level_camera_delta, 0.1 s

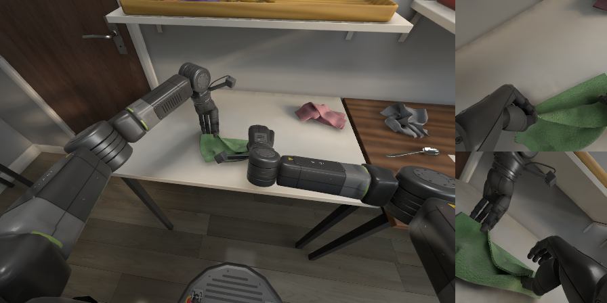R 81 479 413, 5 90 44, 10 -44 89, 36, tips 15 21 124, 21 72 125, 4 72 125, -12 73 122, -28 74 110. L -51 496 481, 13 84 -53, -7 -53 -85, 0, tips 14 -41 125, 20 -50 125, 4 -51 125, -13 -47 121, -27 -49 110. Base. Head 8 46. Camera 536, -1 78 62, 100 1 0

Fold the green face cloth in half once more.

R500500500499500500499t500501500i500500500m500500500r500500500l500500500 L500500500500500500500t505467484i499518492m501509495r500499500l500500500 B500500500 E501500
